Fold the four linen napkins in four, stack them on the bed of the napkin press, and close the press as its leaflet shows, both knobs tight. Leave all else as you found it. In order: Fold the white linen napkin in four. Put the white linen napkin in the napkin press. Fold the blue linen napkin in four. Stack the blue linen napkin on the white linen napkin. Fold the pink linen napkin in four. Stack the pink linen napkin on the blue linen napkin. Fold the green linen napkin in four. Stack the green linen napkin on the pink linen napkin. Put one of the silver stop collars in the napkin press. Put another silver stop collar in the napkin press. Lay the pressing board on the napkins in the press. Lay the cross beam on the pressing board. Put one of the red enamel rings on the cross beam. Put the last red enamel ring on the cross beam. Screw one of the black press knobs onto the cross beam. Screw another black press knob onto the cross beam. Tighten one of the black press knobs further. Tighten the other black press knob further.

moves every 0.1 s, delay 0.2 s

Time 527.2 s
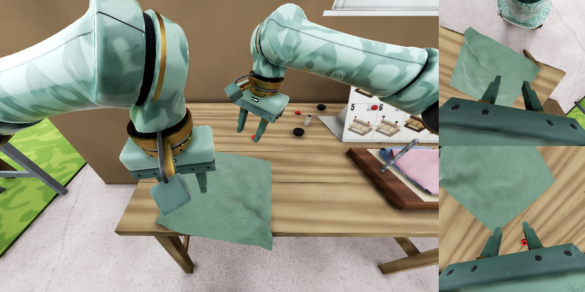C541 R514561333492599507420489560044e582522300 L486561289505600506400506494045e415525294 E497541

R486512505499485497500 L513511496498509501500
R488511504499484497500 L511511497499508502500
R491512502499484496500 L509512497499508502500
R495513501499486496500 L506513497498508502500
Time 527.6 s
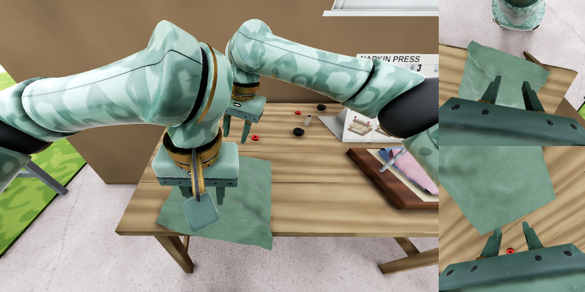C541 R508566336495600503409494542044e574525302 L493565287503600503400503506045e421529296 E497541

R497516500499490498500 L502516498499506501500
R499518500500494499500 L501519499500504501500
R500524500500497500500 L500524499
R500529499500499500500 L500529499
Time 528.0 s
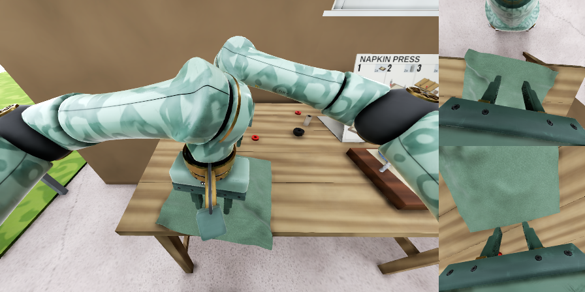C541 R505573337500600500402500521044e569532304 L495573286500600501402500518045e426536297 E497541

R500526499 L500526500
R500518499 L500519500e499522498
R500509500 L500509499
L500502499
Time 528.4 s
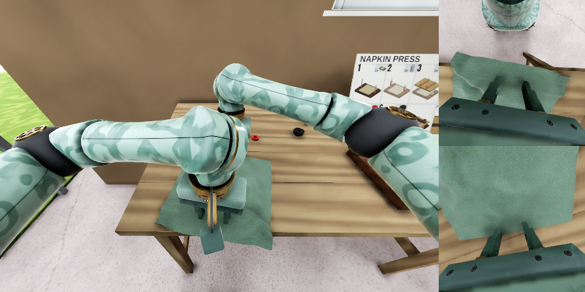C541 R505585337500600500402500519044e569539304 L495584287500600500402500519045e425546297 E497541

R500499499
hold
hold
R500500500 L500500499
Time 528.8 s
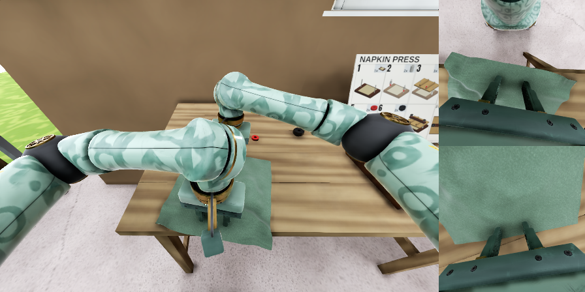C541 R505586337500600500402500519044e569540304 L495586287500600501402500519045e425548297 E497541

R500502500 L500502499
R500502499 L500502499
R500502499 L500502499
R500502499 L500502499
